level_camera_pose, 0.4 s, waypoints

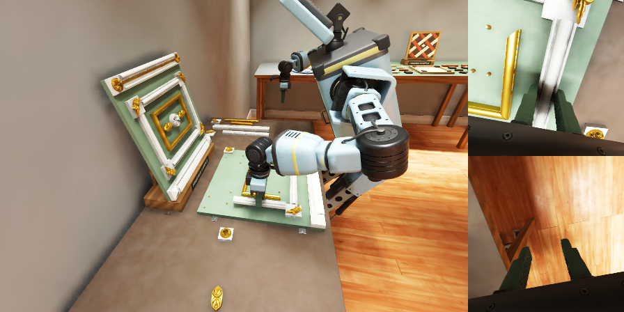R 305 525 1489, -1 100 0, 18 0 98, 44. L 63 570 585, 0 100 0, -22 0 -98, 25. Base. Camera 623, -3 54 84, 100 5 0
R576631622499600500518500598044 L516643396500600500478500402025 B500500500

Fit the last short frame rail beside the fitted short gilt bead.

L515645396500600501478501402015
